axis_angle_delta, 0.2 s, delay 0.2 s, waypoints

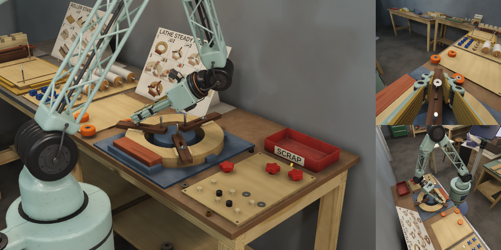R 177 -426 91, 73 42 -54, 50 -87 0, 24. Camera -1154 538 827, 67 -60 -43, -67 -74 -1

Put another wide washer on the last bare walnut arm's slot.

position: 0.0 0.0 -0.5; rotation: -0.36 0.55 -0.75 0.1; gripper: 2.2
